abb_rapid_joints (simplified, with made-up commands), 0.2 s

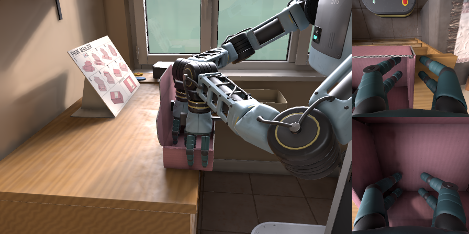R joints 56 17 -74 82 53 -87 -28, 485 -33 759, 8 0 -100, 1 100 1, 36, tips 19 -24 131, 19 28 131, -19 26 131, -19 -26 131. L joints 42 28 -59 103 46 -105 -33, 425 113 781, 1 9 -100, 3 100 9, 35, tips 18 26 131, 19 -26 131, -19 -25 131, -19 26 131. Torso joints 654. Base. Camera 397 731 1181, 13 -90 -41, -99 -12 -3
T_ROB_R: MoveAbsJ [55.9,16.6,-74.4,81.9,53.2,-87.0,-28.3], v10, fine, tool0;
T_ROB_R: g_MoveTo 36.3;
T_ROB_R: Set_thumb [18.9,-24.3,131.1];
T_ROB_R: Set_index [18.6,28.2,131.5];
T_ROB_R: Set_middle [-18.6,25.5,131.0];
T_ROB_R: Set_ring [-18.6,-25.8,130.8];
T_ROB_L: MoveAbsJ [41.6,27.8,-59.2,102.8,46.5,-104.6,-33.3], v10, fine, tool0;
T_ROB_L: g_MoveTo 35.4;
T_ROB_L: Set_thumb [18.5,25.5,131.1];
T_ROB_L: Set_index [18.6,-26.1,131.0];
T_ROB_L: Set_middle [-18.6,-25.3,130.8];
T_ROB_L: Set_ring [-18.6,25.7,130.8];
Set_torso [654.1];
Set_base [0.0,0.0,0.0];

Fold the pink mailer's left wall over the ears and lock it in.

T_ROB_R: MoveAbsJ [55.1,16.4,-75.2,81.2,52.0,-85.5,-28.0], v30, fine, tool0;
T_ROB_R: g_MoveTo 21.6;
T_ROB_R: Set_thumb [18.8,-19.5,130.7];
T_ROB_R: Set_index [18.6,25.2,131.5];
T_ROB_R: Set_middle [-18.6,25.9,131.0];
T_ROB_R: Set_ring [-18.6,-26.2,130.9];
T_ROB_L: MoveAbsJ [47.6,29.2,-59.9,105.5,53.3,-107.9,-30.4], v150, fine, tool0;
T_ROB_L: Set_thumb [18.5,25.3,131.0];
T_ROB_L: Set_index [18.6,-25.9,130.7];
T_ROB_L: Set_middle [-18.6,-24.8,130.6];
T_ROB_L: Set_ring [-18.6,26.4,130.2];
